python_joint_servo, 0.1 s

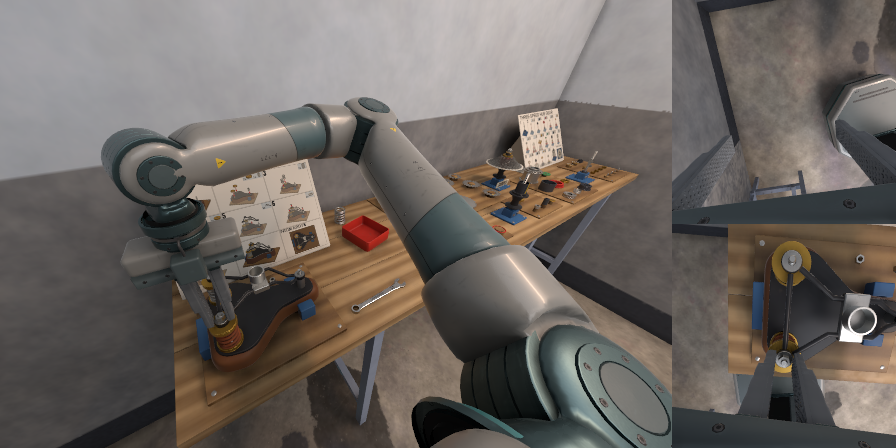R joints 106 25 -86 123 -71 91 -69, 438 -51 134, -1 0 -100, -21 -98 1, 21. L joints 111 85 -79 121 110 -115 32, 385 489 185, 0 -1 -100, -16 -99 1, 128. Torso joints 576. Base. Head -38 35. Camera 124 -53 489, 65 -51 -57, -62 -79 0
right.servo_j([1.855, 0.432, -1.495, 2.141, -1.245, 1.596, -1.208])
right.gripper.move(0.021)
left.servo_j([1.930, 1.477, -1.380, 2.115, 1.912, -2.009, 0.564])
left.gripper.move(0.128)
torso.move(0.576)
base.move(0.000, 0.000, 0.000)
head.move(-0.668, 0.603)

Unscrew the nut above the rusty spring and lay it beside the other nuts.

right.servo_j([1.918, 0.438, -1.566, 2.146, -1.226, 1.524, -0.567])
head.move(-0.667, 0.603)
